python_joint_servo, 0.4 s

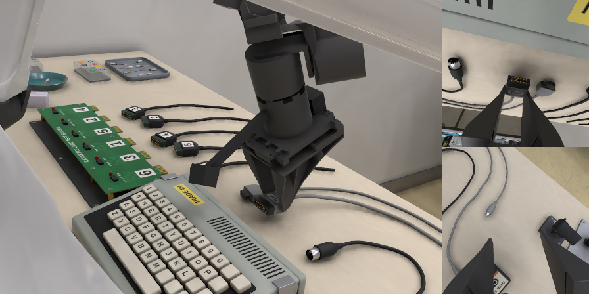R joints -19 -33 139 46 74 116, 325 -304 123, 51 11 -85, 66 -68 31, 75. L joints 43 19 103 40 107 41, 360 49 31, 41 1 -91, -1 100 0, 29. Camera -18 -355 344, 52 74 -42, 83 -55 8
right.servo_j([-0.338, -0.571, 2.428, 0.802, 1.294, 2.023])
right.gripper.move(0.075)
left.servo_j([0.751, 0.336, 1.797, 0.696, 1.863, 0.716])
left.gripper.move(0.029)

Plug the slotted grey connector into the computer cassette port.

left.servo_j([0.811, 0.198, 1.958, 0.692, 1.886, 0.773])
left.gripper.move(0.024)
